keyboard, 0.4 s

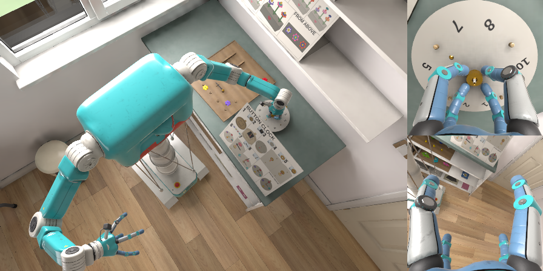R -261 1112 -17, 65 66 37, 34 18 -92, 126, tips 0 -73 123, 72 0 123, 0 72 123, -72 0 123. L 414 1482 624, 0 100 0, -56 0 83, 30, tips 0 22 123, 22 0 123, 0 -22 123, -22 0 123. Base. Camera 2346, 1 95 32, 100 -1 0

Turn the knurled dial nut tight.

L> d1 f1 s1 x9 thumb 0 -5 0 index -6 0 0 middle 0 4 0 ring 6 0 0
